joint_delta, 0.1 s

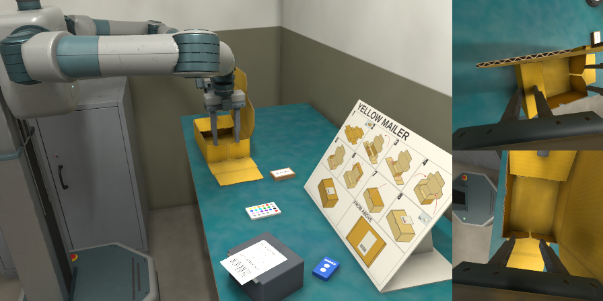R joints 93 29 -108 102 89 -73 -17, 587 -119 83, 0 1 -100, 100 0 0, 64. L joints 79 39 -91 106 85 -67 67, 589 107 82, 4 -31 -95, 2 -95 31, 30. Torso joints 719. Base. Camera 333 -1263 612, 19 88 -44, 97 -24 -5

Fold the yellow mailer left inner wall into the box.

R494498495496492504502501 L515467446580326448653496 T499 B500500500
